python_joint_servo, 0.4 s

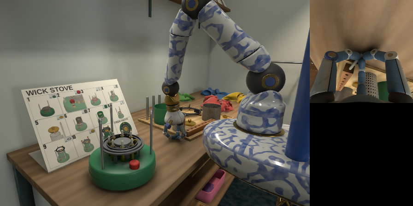R joints -25 39 -19 130 5 18 19, 384 4 7, -6 -19 -98, 97 -24 -1, 6, tips 0 -12 133, 11 6 133, -7 5 133. Torso joints 574. Base. Camera -51 717 394, 60 -76 -25, -78 -63 1
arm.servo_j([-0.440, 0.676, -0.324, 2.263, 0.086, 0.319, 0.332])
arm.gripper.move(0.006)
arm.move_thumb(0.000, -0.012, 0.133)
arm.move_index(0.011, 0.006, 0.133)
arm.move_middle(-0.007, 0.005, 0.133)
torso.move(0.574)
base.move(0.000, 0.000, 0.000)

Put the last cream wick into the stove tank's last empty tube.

arm.servo_j([-0.040, 0.572, -0.028, 2.342, 0.165, 0.237, 0.089])
arm.gripper.move(0.000)
arm.move_thumb(0.000, -0.009, 0.131)
arm.move_index(0.006, 0.003, 0.129)
arm.move_middle(-0.005, 0.001, 0.131)
